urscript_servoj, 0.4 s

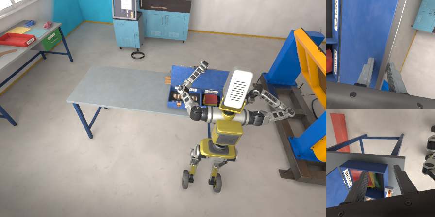R joints 66 69 -45 136 -93 97 144, 358 -234 253, 32 12 -94, -93 -12 -34, 52. L joints 81 23 -47 79 -139 89 124, 656 157 365, 73 -4 -69, 68 -3 73, 27. Torso joints 421. Base. Camera -873 406 1386, 68 5 -73, 10 -99 2
servoj([1.1527, 1.2066, -0.7818, 2.3802, -1.6304, 1.6896, 2.5173]) # right
rq_move(134) # right
servoj([1.4098, 0.3973, -0.8200, 1.3802, -2.4316, 1.5489, 2.1679]) # left
rq_move(192) # left
set_torso([0.421])
set_base([0.000, 0.000, 0.0000])

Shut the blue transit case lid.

servoj([1.3635, 0.4593, -0.8034, 1.5563, -2.4128, 1.6327, 2.2369]) # left
rq_move(199) # left
set_base([0.000, 0.000, -0.0001])
